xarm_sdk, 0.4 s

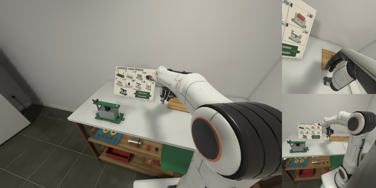R 616 -65 134, 0 1 -100, 68 -74 -1, 29, tips 21 42 176, 34 92 178, 9 91 178, -14 57 94, -31 56 85. Base. Camera 29 152 625, 81 -4 -59, -5 -100 0
arm.set_servo_cartesian([616.4, -64.8, 134.0, -179.3, -0.3, 42.6])
arm.set_gripper_position(178)
arm.move_thumb(21.0, 41.6, 176.4)
arm.move_index(33.6, 91.6, 177.7)
arm.move_middle(9.1, 91.2, 178.0)
arm.move_ring(-13.9, 57.1, 93.9)
arm.move_little(-30.7, 55.8, 84.5)
base.move(0.0, 0.0, 0.0)

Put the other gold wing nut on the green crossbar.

arm.set_servo_cartesian([618.7, -179.6, 117.9, -180.2, -0.2, 38.8])
arm.set_gripper_position(176)
arm.move_thumb(21.0, 41.5, 176.3)
arm.move_index(33.6, 91.7, 177.7)
arm.move_middle(9.0, 91.1, 178.0)
arm.move_ring(-14.0, 57.0, 93.5)
arm.move_little(-30.4, 55.8, 84.6)
base.move(0.2, 0.1, 0.0)
